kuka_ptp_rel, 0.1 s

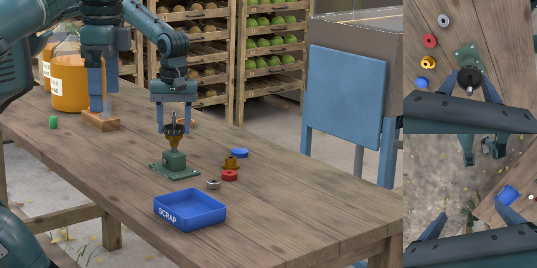R joints 114 51 -85 119 -65 102 -108, 353 -184 327, 1 0 -100, 0 100 0, 110. L joints 108 64 -122 113 91 -72 141, 407 304 113, 0 0 -100, -100 -7 0, 52. Torso joints 321. Base. Camera 606 -1254 622, -8 95 -32, 100 9 1

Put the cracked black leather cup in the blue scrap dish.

R: PTP_REL {A1 0.02, A2 0.06, A3 0.03, A4 0.08, A5 0.02, A6 0.00, A7 0.03}
L: PTP_REL {A1 1.28, A2 0.41, A3 0.79, A4 0.44, A5 1.01, A6 -1.65, A7 -0.17}
L: GRIP(47.4)
